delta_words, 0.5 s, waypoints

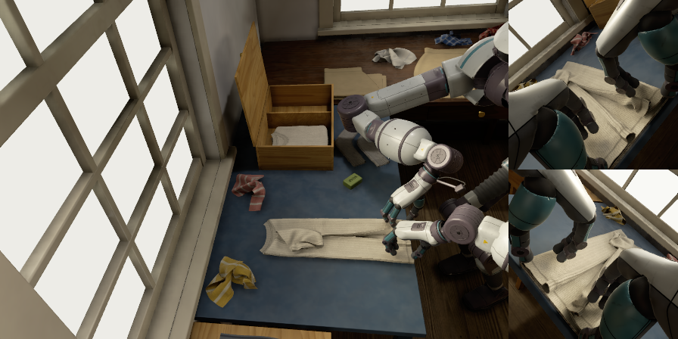R 373 1118 914, -5 100 -1, -97 -5 -24, 40, tips 21 28 153, 30 88 154, 6 88 154. L 351 1115 785, -6 100 3, 88 6 -48, 40, tips 22 -28 153, 29 -88 154, 6 -89 155. Base. Camera 1156, -8 67 74, 99 11 0

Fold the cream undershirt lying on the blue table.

R left 2 down 15 away 3 cw 1 open 1t500500500i500499500m500500500 L right 2 down 16 ccw 1 open 1t500500500i500500500m500500500
